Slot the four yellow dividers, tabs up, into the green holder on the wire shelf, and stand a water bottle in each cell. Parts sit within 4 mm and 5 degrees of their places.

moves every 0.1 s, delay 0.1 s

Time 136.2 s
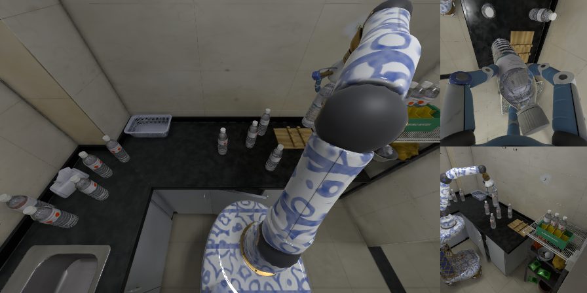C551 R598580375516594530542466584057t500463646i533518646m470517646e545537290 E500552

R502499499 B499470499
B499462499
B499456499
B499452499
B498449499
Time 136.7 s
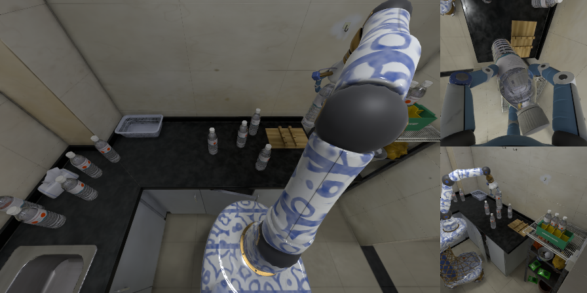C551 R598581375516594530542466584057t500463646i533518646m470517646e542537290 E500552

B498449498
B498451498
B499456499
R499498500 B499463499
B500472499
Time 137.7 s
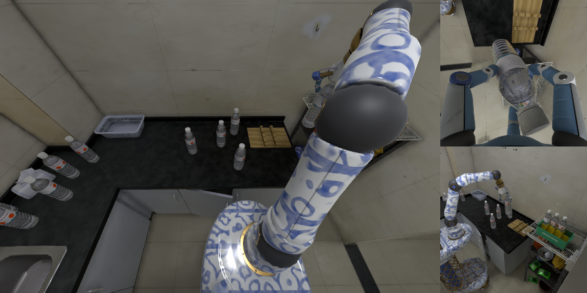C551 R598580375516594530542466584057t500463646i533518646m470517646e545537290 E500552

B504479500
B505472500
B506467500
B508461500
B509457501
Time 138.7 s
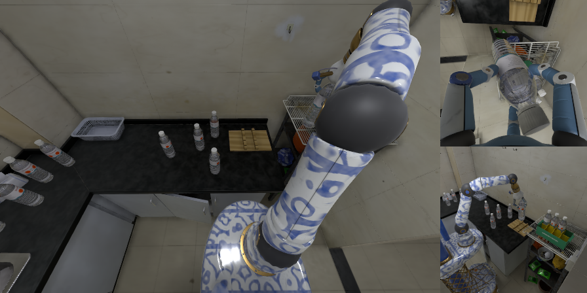C551 R598581375515594530542466584057t500463646i533518646m470518646e544537290 E500552

B513435500
B513435500
B513433501
B513434501
B513435500
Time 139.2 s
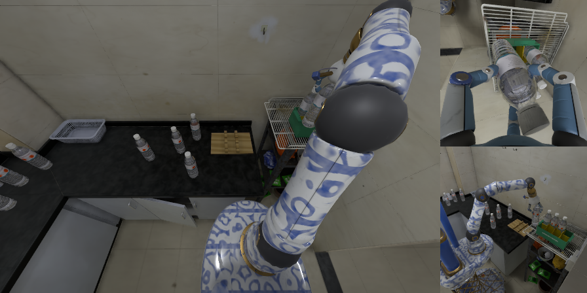C551 R598581375515594530542466584057t500463646i533518646m470518646e540537289 E500552

Ri484493495m514497496 B512436500
B512438501
B512440501
B511443500
B510447500
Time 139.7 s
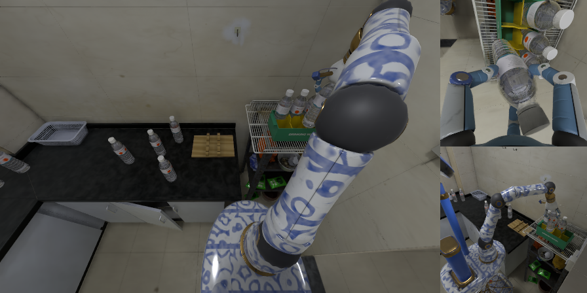C551 R598581375515594530542466584057t500463646i533518646m470518646e544537290 E500552

B509451501
B509456501
B508462500
B507467500
B505473500
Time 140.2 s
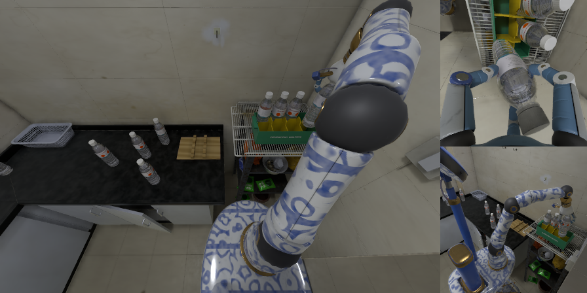C551 R598581375515594530542466584056t500463646i533518646m470518646e544537290 E500552

B504479500
B502486500
B501493500
hold
hold
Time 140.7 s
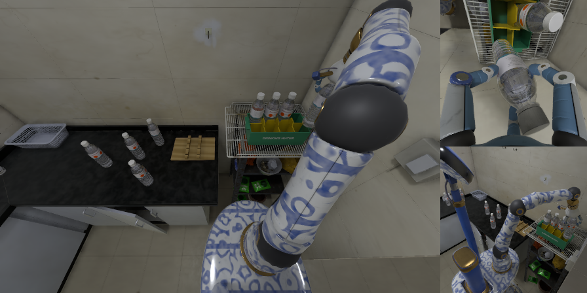C551 R598581375515594530542466584056t500463646i533518646m470518646e544537290 E500552

hold
hold
R500498505
R499498512
R499499523
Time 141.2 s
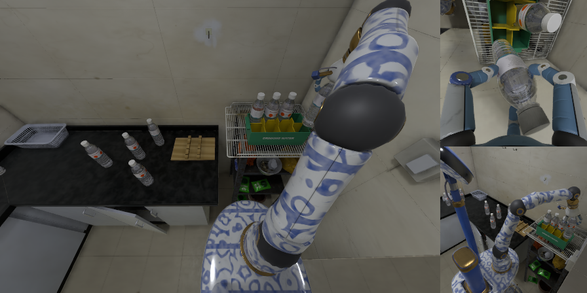C551 R598580377515594530542466584056t500463646i533518646m470518646e544537291 E500552

R499499532
R498499538
R498498537
R498497527
R498497516
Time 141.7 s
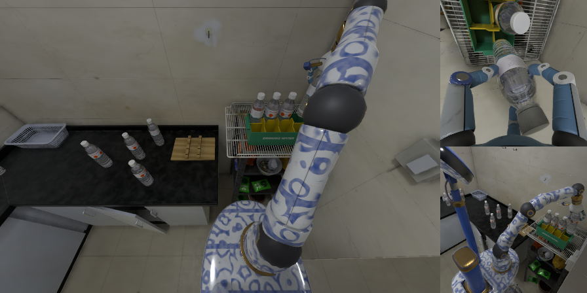C551 R597581394515594530542467584056t500464646i533518646m470518646e549547307 E500552

R498497507
R499498502
hold
hold
hold
R497503499499500501500
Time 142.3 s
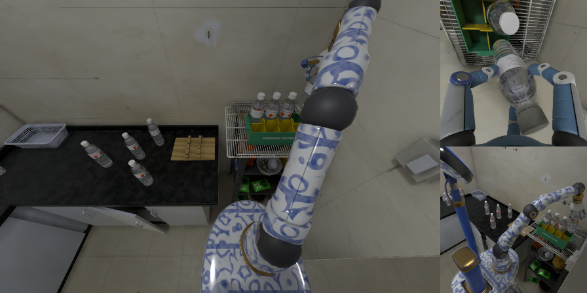C551 R597581397515594530542466584056t500464646i533518646m470518646e551550311 E500552

R494508500498501502500
R495513500498501502500
R497516500t500507498i484494495
R499517499
R499517499
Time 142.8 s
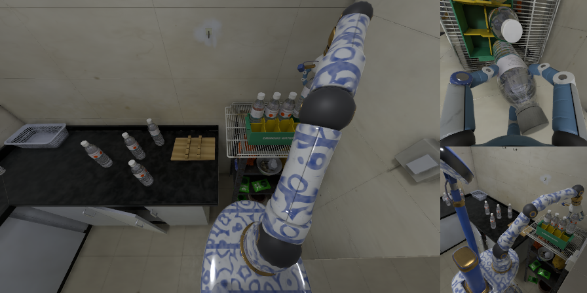C551 R595588397513595528544469584056t500464646i533518646m470518646e549550311 E500552

R500518499
R500522498
R500528498
R500532498
R500529499i483495495
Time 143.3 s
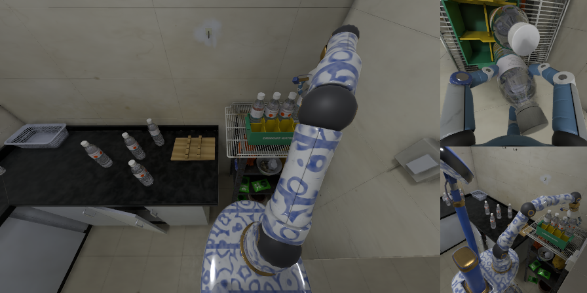C551 R595599397514595528544469584056t500464646i533518646m470518646e547548309 E500552

R500522499
R499514499
R499509499
R500504499
hold
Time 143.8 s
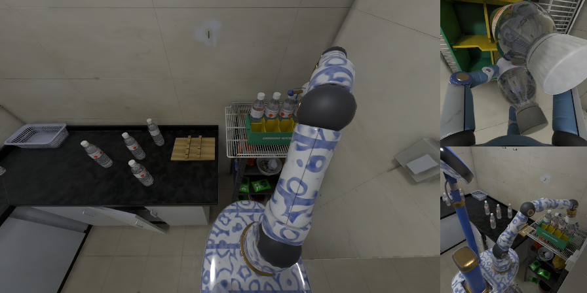C551 R595611397513595528544469584056t500464646i532519646m470518646e547548309 E500552

hold
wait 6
R500500499t500503500i491497498m507498499
R500501499t500501500i499500500m501500500
R500502499t500499500i501500500m499500500
Rt500498500i501500500m499500500
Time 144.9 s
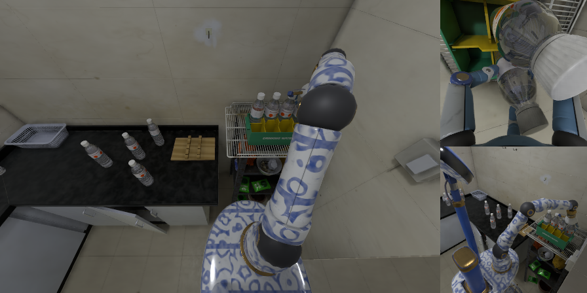C551 R595612397514595528544469584058t500464646i533520647m469519647e547548309 E500552

R500498500t500497500i501500500m499500500
R500491500t500496500i502501500m498501500
R500478500t500493500i506503500m492504500
R500467500t500494500i506504499m491505499
R499458500i503502500m494503500
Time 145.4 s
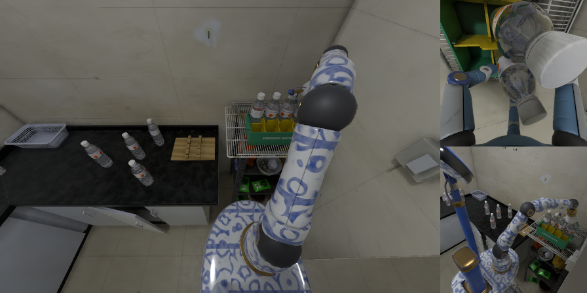C551 R595608397514595528544469584066t500459646i537521647m466520647e547547309 E500552

R497456499500499500500t500498500m498501500
R489462495500497500500
R478471490500495500500
R464481484500493500500
R453489480500492500500
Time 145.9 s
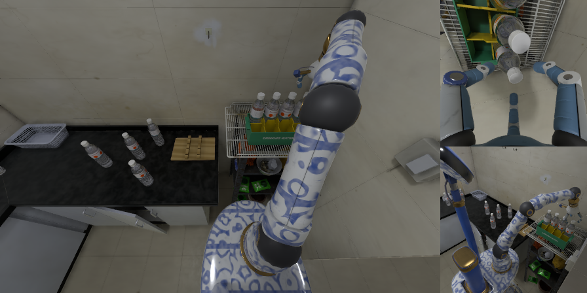C551 R589587394512595529539468586076t500455646i540523647m460523646e544543303 E500552

R448496479500493500500
R446501480500493501500
R445506482499493501500
R446509484499493500500
R446512486500493500500
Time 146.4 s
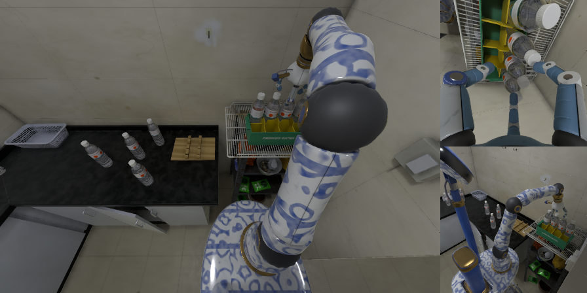C551 R561587384509595531527468591076t500455646i540523647m460523646e535535285 E500552

R446514488500493501500
R446517491500493501500
R447519494500492500500
R448520496500492500500
R448521498500493501500
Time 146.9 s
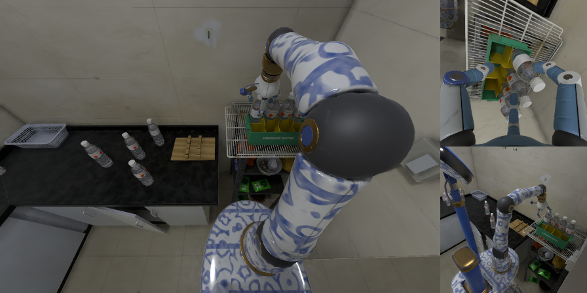C551 R532596379505594533515467593076t500455646i540523647m460523646e531533278 E500552

R448523501500493501500
R448524502500492500500
R449524504500492500500
R449524505500493500500
R448524506500493501500
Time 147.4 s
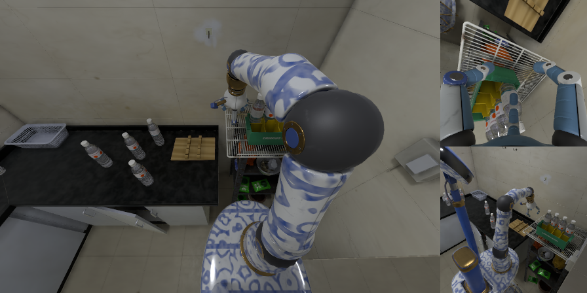C551 R508607380501594533503467594076t500455646i540523647m460523646e527534282 E500552

R449524506501493501500
R449524506501492501500
R448523507501492500500
R447522508500493500500
R448522508500493500500
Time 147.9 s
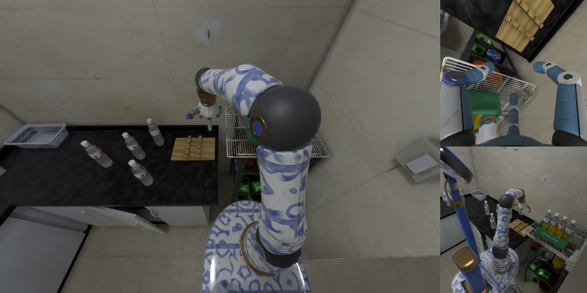C551 R477621384496594533490467594076t500455646i540523647m460523646e515541295 E500552

R448521508501493501500
R447520508501494501500
R448519509501494500500
R448519510501494500500
R448519510501494501500
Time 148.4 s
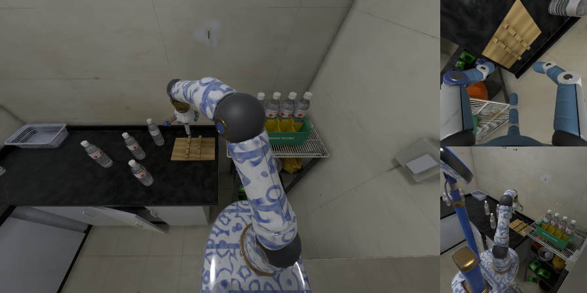C551 R449632388493594533479467592076t500455646i540523647m460523646e500553307 E500552

R448518510501494501500
R452517510501495501500
R458515510501496501500
R469511508501497501500
R479507506
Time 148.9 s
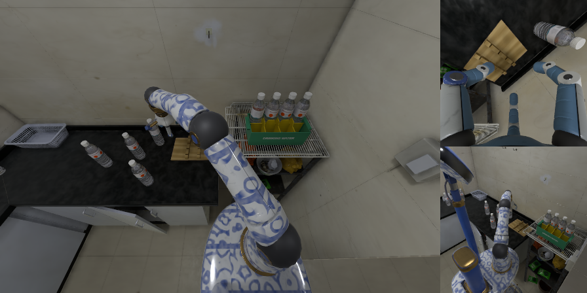C551 R424641393490594532471466590076t500455646i540523647m460523646e485572315 E500552

R490502503501499500500
R497500501
hold
hold
hold
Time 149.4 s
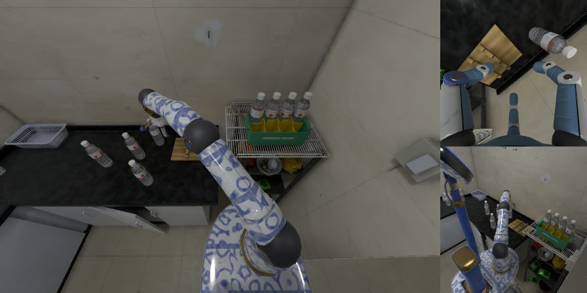C551 R420642394490594533470466589076t500455646i540523647m460523646e483576316 E500552

hold
B500504500
B500510500
B500517500
B500524500
R500500500 B500531499
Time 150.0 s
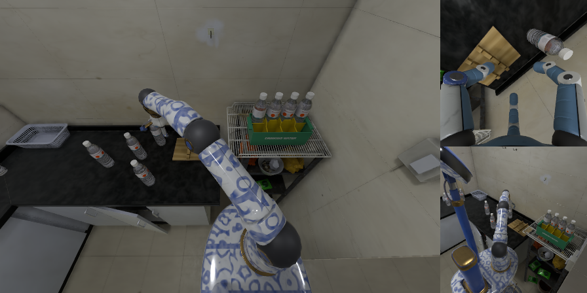C551 R420642394489594533470465589076t500455646i540523647m460523646e483575316 E500552

B500536499
B500540499
B500544500
B500546500
B500547499
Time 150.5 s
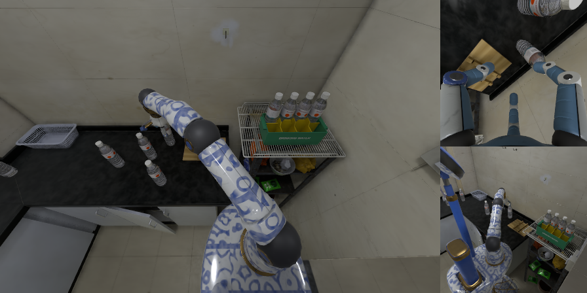C551 R420642395489594533470465589076t500455646i540523647m460523646e481575316 E500552

B500548499
B499547499
B499544500
B500540499
B500536499
